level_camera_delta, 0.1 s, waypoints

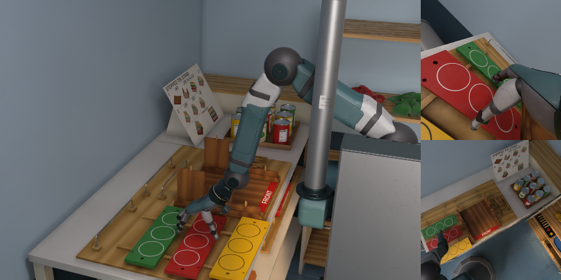R -30 903 1315, 0 100 0, -95 0 31, 96, tips 15 -12 123, 21 106 124, 4 106 126. Base. Camera 969, 0 41 91, 100 -1 0

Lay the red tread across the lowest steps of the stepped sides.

R500528500500500500499t499500500i500499500m500500500 B500500499
